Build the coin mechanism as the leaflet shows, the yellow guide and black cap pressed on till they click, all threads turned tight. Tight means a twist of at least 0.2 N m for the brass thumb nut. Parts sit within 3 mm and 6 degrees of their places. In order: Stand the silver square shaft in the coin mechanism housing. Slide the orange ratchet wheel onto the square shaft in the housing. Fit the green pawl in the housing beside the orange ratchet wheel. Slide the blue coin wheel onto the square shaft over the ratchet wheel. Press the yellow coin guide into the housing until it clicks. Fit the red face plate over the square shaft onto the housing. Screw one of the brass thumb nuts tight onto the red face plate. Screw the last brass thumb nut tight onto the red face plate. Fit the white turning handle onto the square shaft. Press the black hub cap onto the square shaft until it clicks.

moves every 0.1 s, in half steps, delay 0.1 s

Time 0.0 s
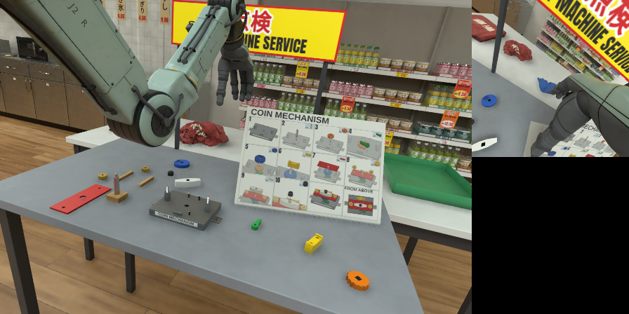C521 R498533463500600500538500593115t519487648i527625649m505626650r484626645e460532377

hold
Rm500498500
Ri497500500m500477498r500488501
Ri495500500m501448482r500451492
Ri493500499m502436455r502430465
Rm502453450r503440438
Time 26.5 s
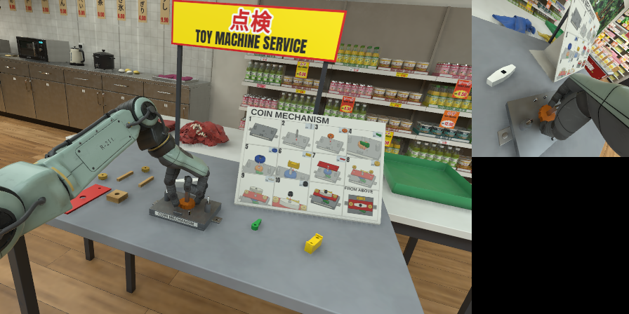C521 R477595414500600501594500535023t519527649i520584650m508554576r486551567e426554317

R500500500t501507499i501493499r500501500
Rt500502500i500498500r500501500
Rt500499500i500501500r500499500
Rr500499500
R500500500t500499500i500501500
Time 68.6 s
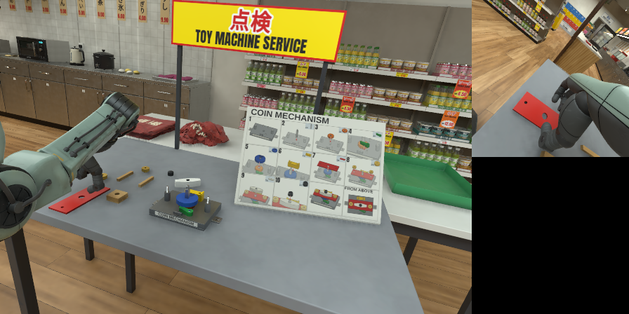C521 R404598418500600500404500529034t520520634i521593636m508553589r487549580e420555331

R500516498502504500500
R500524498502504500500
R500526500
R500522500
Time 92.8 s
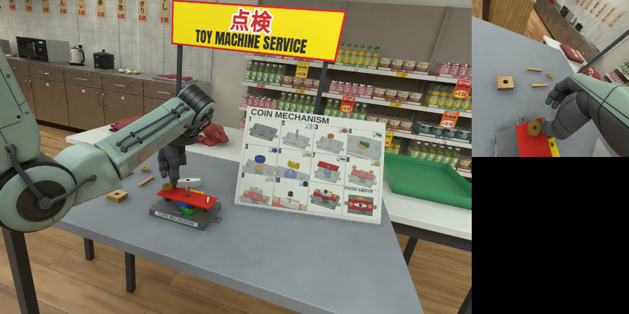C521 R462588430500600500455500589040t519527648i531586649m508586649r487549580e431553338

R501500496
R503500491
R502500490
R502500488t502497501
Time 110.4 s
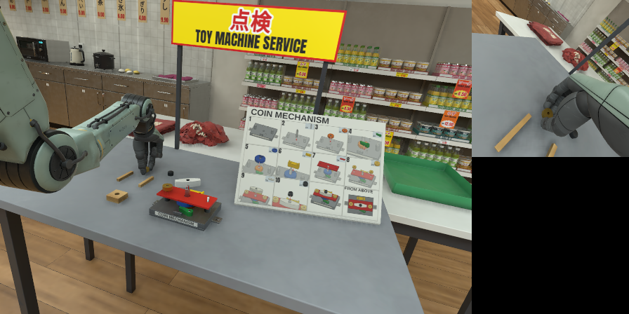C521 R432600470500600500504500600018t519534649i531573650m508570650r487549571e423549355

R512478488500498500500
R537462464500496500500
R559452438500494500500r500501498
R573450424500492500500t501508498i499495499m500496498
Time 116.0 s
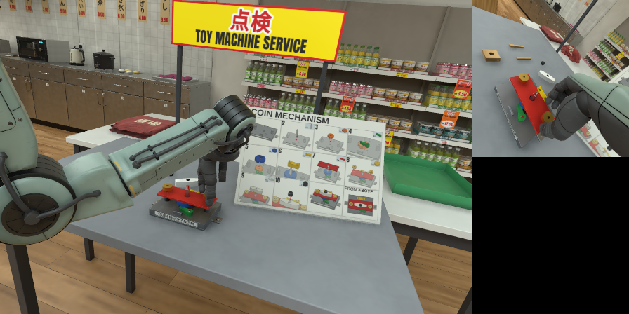C521 R490588412500600500480500598045t518522649i531586650m508586649r487548579e435553333

R480500538t503508499
R503500542t501511499
R526500536t499511498
R539500518t495508498
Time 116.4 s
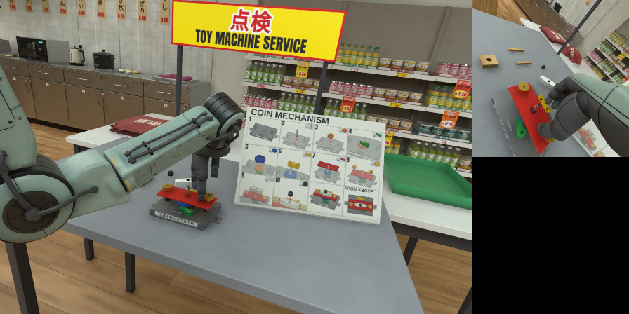C521 R485588418499600500480500598044t524523649i531586650m509586649r487548580e435553334

R546500497t493503499
R534500474t493498500
R518500461t495494501
R495502458t498492502
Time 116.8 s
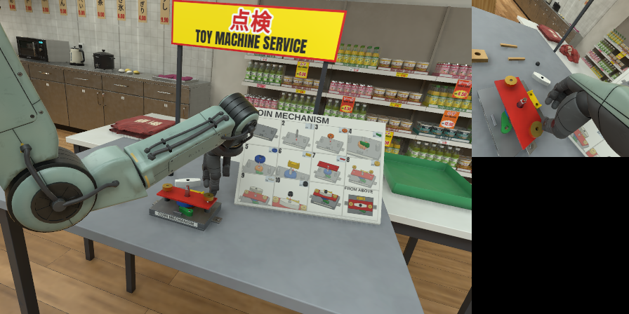C521 R493588419500600500481500598032t519535647i531586650m509586649r487548580e440551337

R476500465t501491502
R463502484t504492502
R456502503t507496501
R463500522t509501501
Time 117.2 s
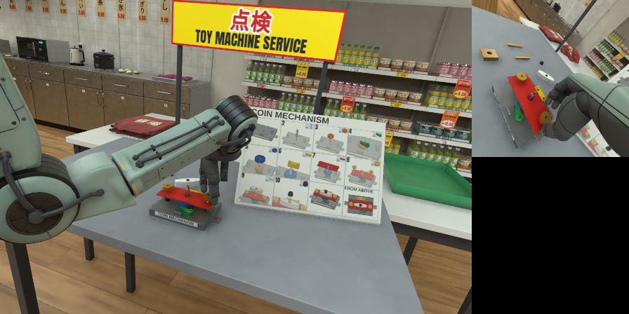C521 R490588412500600500480500598044t512523648i531586650m509586649r487548580e435553333

R478500538500500500500t509506500
R503500542t505510499
R526500536t501511499
R539500518t496510499
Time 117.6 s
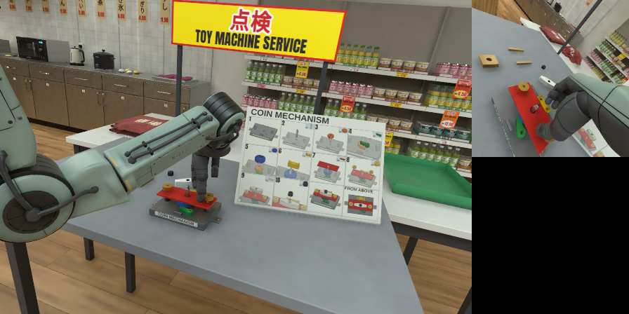C521 R486588419500600500480500598045t528522649i531586650m509586649r487548580e436552336

R544500497t492505499
R535502476t490499500
R520502460t491493501
R497502458t495490502
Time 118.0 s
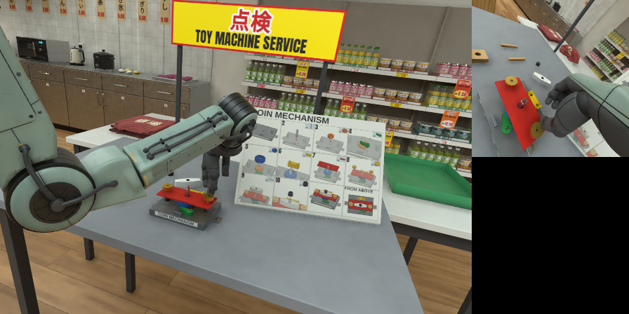C521 R493588419500600500480500598030t522537647i531586650m509586649r487548580e440551337

R476500463t499488502
R463500482t503490502
R456502501t507494501
R463502522t509500501
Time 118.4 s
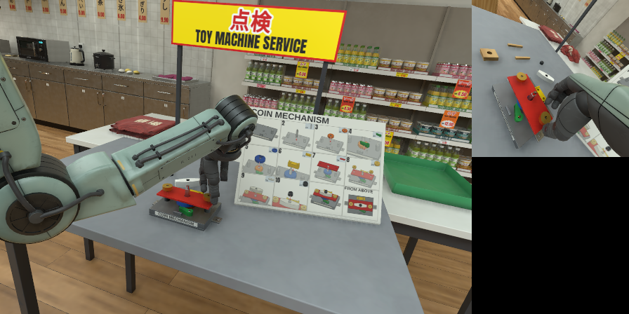C521 R490588412500600500480500598044t511523649i531586650m509586649r487548580e435553333

R480500538t508505500
R503500542t506509499
R524500537t501512499
R539500518t496512499
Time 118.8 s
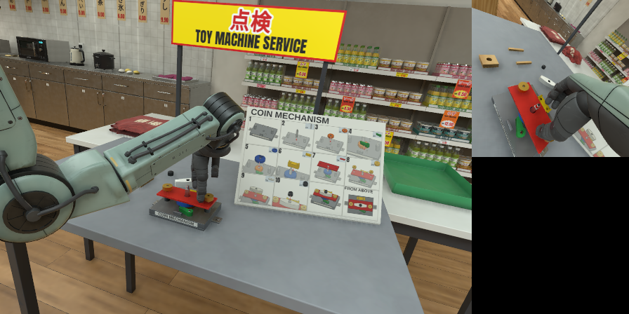C521 R485588418500600500480500598049t525518650i531586650m509586649r487548580e435553334

R546500499t492508499
R537502476t489500500
R522502460t491494500
R497502456t494490501
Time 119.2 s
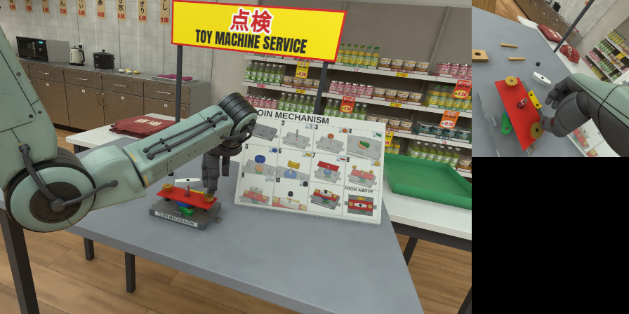C521 R493588419500600500480500598030t522537647i531586650m509586649r487548580e440551337

R476500463t498488502
R461500482t502490502
R456500501t506495501
R463502522t508500501
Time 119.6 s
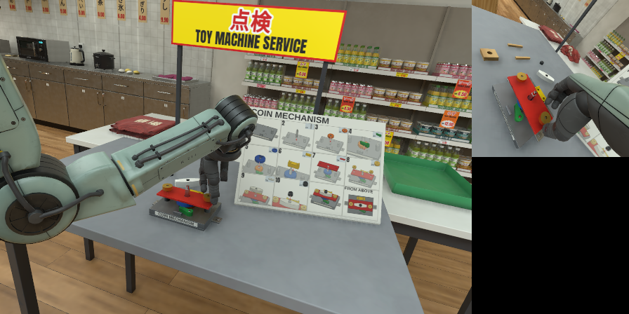C521 R490588412500600500480500598044t511523648i531586650m509586649r487548580e435553333

R480500540t508505500
R503500544t505509500
R525500541t501511499
R540500522t497511499
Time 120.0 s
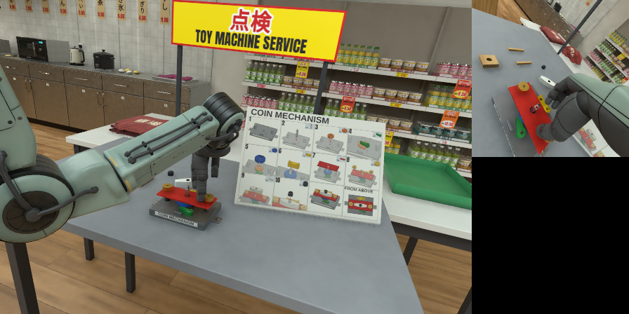C521 R485588418500600500480500598049t525518649i531586650m509586649r487548580e435553334

R549500500t492507499
R537500490t492501499
R517500491t493497500
Rt497496500
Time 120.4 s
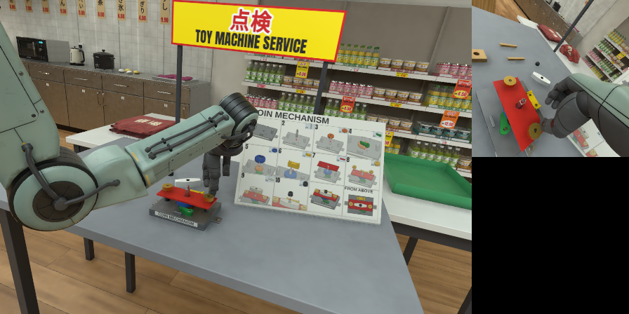C521 R493588421500600500480500598036t521531648i531586650m509586649r487548580e440551338

Rt500496501
hold
hold
R500500498t501499500
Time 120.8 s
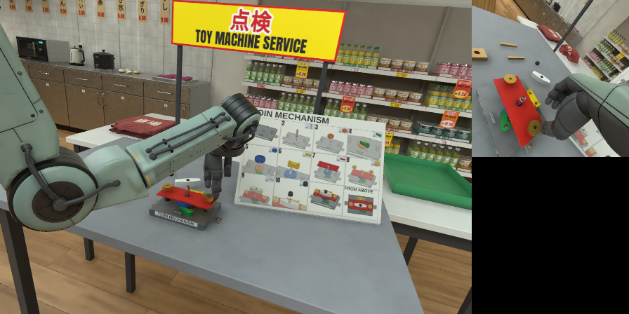C521 R493588420500600500480500598040t518527648i531586650m509586649r487548580e440551338

R501500494t501499500
R500500490
R500500488
R498500486t502496501
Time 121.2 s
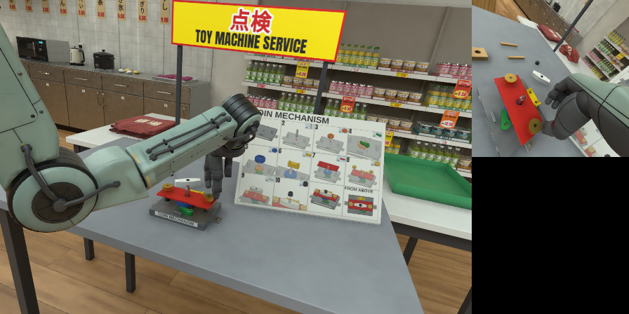C521 R494588419500600500480500598038t518529648i531586650m509586649r487548580e440551337

R496500486
R494500487t503495501
R492502487t504496501
R490502487t506495501
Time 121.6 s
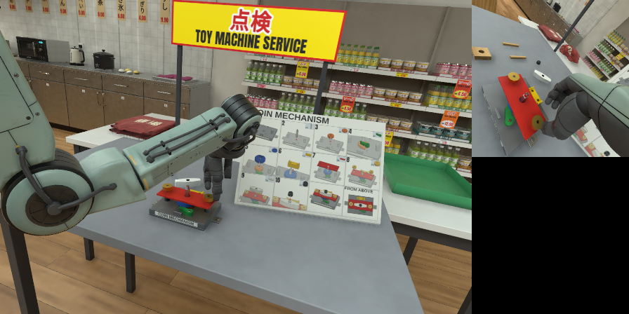C521 R494588417500600500480500598039t516528648i531586650m509586649r487548580e439552336

R488500488t508496501
R488500488
R486502490t510500500
R485500494t509503500
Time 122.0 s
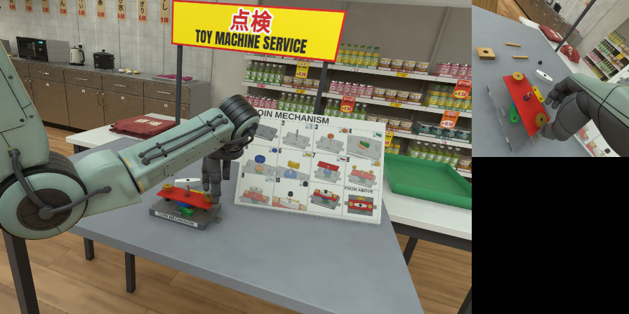C521 R493588414500600500480500598046t516521649i531586650m509586649r487548580e438552335

R486500498t508506499
R484500501t507508499
R484500502t505510499
R486500504t503511499
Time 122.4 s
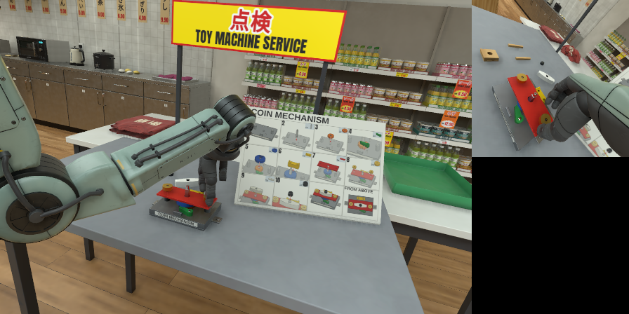C521 R490588413500600500480500598048t522519649i531586650m509586649r487548580e436553333

R489500508t501512499
R489500510t499512499
R492500511t498512498
R494500515t497512498
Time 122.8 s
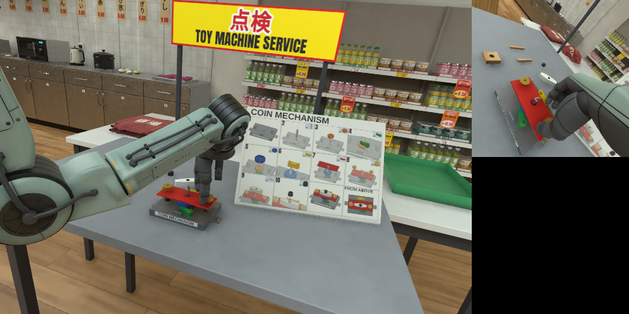C521 R487588414500600500480500598044t525523649i531586650m509586649r487548580e434553333

R497500517t495511498
R500498516t494508499
R504498514t493505499
R506498513t492503499
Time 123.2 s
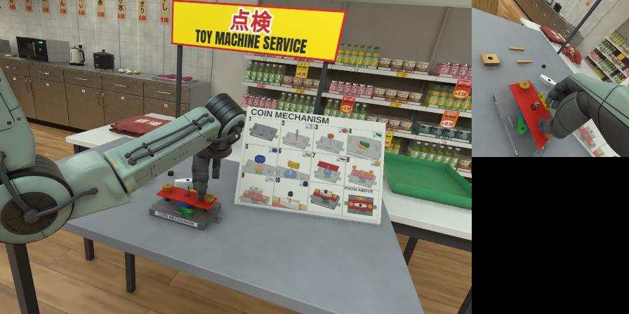C521 R486588416500600500480500598035t525532648i531586650m509586649r487548580e434553334

R508500513t491500500
R510500513t491498500
R514500510t490496500
R517500507t490495500
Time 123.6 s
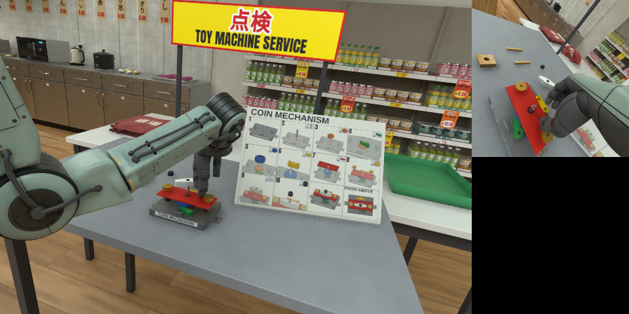C521 R486588419500600500480500598033t523534648i531586650m509586649r487548580e435553335

R517502505t493492501
R514502502t495490501
R514500498t495488501
R515502496t496487501
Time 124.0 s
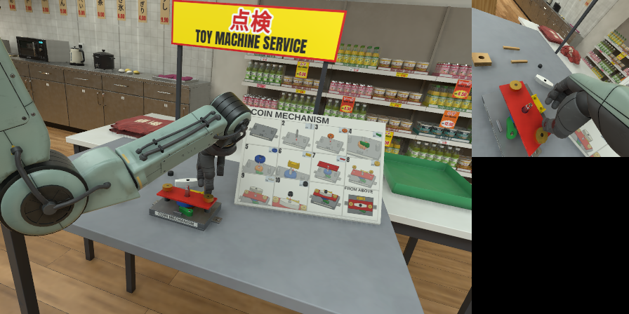C521 R489588420500600500480500598033t517534647i531586650m509586649r487548580e438552337

R515502492t499487502
R513502490t501487502
R508502489t502486502
R508504485t503485502
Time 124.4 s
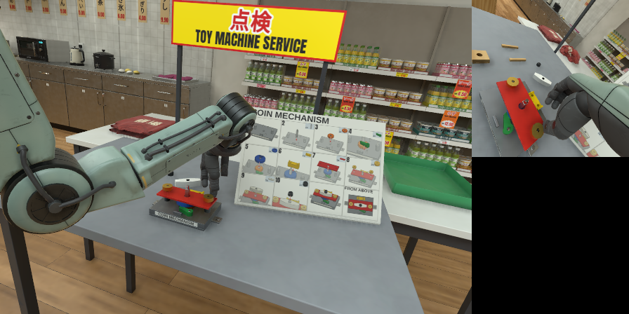C521 R491588420500600500480500598036t515531648i531586650m509586649r487548580e439552337

R507504483t504484502
R498498500500500500500t505483502
Rt505481502
R497500496t506483501
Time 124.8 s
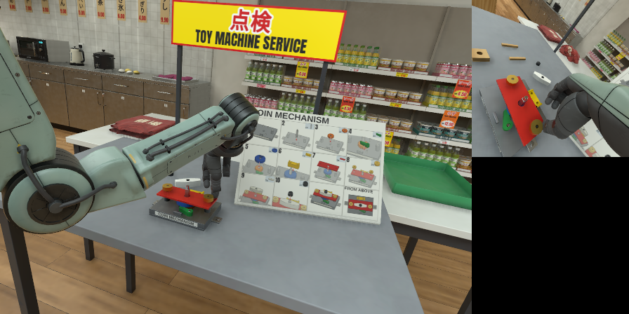C521 R492587419500600500480500598038t515529648i531586650m509586649r487548580e439552337

Rt507485501
Rt508485501
hold
R497500492t509485501
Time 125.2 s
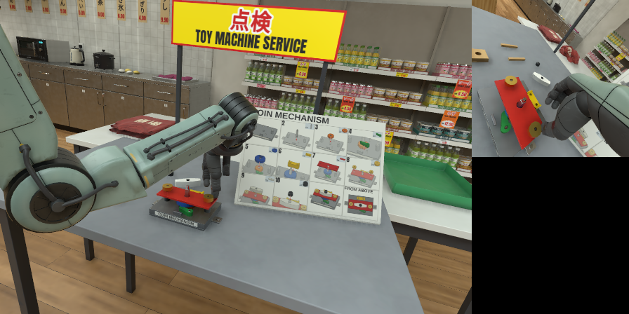C521 R493587420500600501480499598040t516527648i531586650m509586649r487548580e440551337

R497494492t509485501
R494486491t509485501
R494480491t509486501
R495482493t510487501
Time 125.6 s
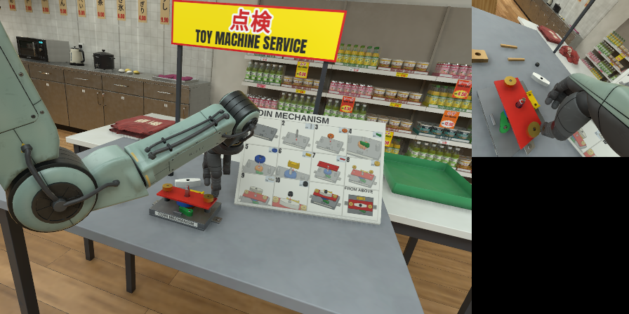C521 R493586420500600501479499598042t517525649i531586650m509586649r487548580e440551338

R495490495t509492501
R498496498t501504500
Rt494512499
Rt494512499
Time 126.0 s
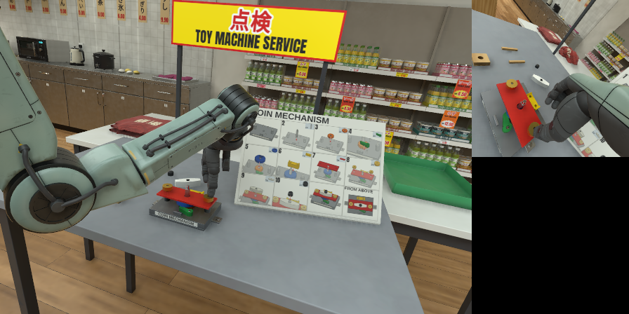C521 R492583419500600501480499598054t526513650i531586650m509586649r487548580e440551337

Rt496508499
hold
R498498488
R497498470
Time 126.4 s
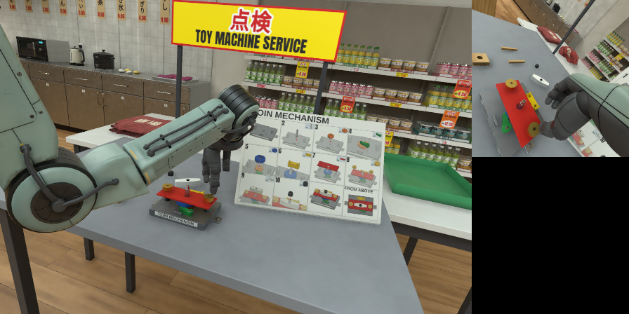C521 R492584419500600500480500598042t520525649i531586650m509586649r487548580e440551338

R495502458500500502500
R495504452
R496510462
R499516484
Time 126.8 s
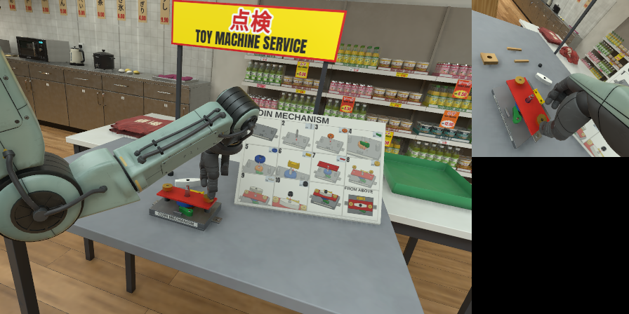C521 R491584411499600501480499598041t520526649i531586650m509586649r487548580e437553333

R500518498
R500514502
R500508500
hold
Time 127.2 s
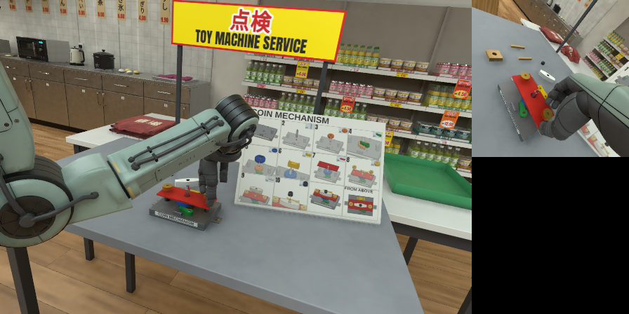C521 R491587409499600501480499598041t520526649i531586650m509586649r487548580e435553332

hold
hold
hold
Rt500503500i499496500m500497500
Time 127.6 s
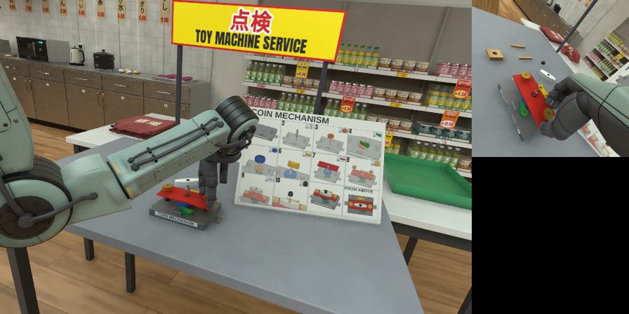C521 R491587409499600501480499598041t520526649i531586650m509586649r487548580e435553332

Rt500504500i499495500m500496500
Rt500504500i500495500m500496500
Rt500504500i500495500m500496500
Rt500504500i500495500m500496500
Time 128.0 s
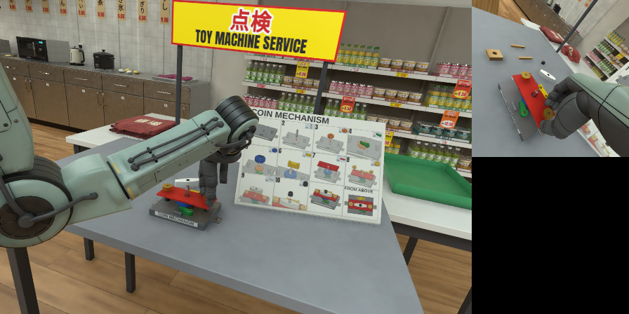C521 R491587409499600501480499598033t520529649i531581650m508582649r487548580e435553332

Rt500504500i500495500m500496500
Rt500504500i500495500m500496500
Rt500504500i500495500m500496500
Rt500504500i500495500m500496500
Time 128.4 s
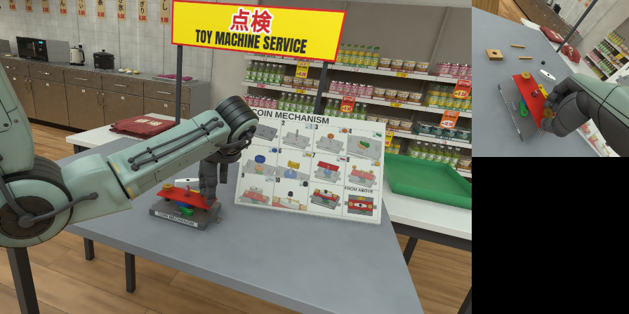C521 R491587409499600501480499598023t520534649i531575650m508577649r487548580e435553332

Rt500504500i500500499m500496500
Rt500499500i500501499m500495500
Rt500507498i499495499m499498499
Rt501520494i498488497m499493496r500500497
